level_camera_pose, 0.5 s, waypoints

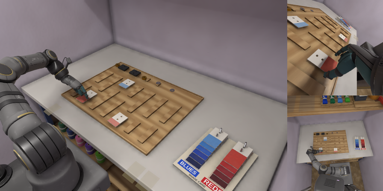R -317 607 799, 15 97 16, 76 -1 -65, 44, tips 13 1 104, 12 77 105, 6 36 62. Base. Camera 651, -2 62 79, 100 4 0
R421652450515597516576499435044t500500500i500500500m500500500 B500500500

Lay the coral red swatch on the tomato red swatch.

R421657449516597516576499435043
